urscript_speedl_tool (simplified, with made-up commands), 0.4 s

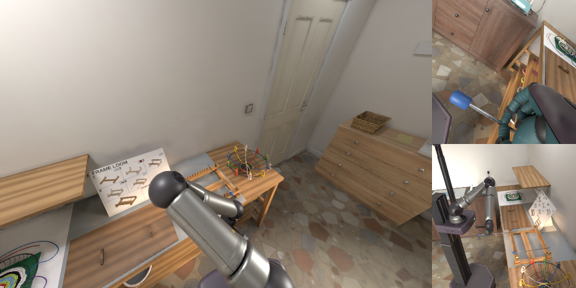R 0 808 242, 4 100 -7, -86 0 -50, 0, tips 18 39 105, 19 52 108, 7 45 63, -10 43 56, -22 42 51. Base. Camera 889, 0 60 80, 100 0 0

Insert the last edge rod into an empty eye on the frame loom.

speedl(in_tool([-0.163, 0.008, -0.023, 0.01, 0.17, 0.00]), a=5)
rq_move(255)
set_thumb([0.000, 0.000, 0.000])
set_index([0.000, 0.000, 0.000])
set_middle([0.000, 0.000, 0.000])
set_ring([0.000, 0.000, 0.000])
set_little([0.000, 0.000, 0.000])
set_base([0.000, 0.000, 0.000])
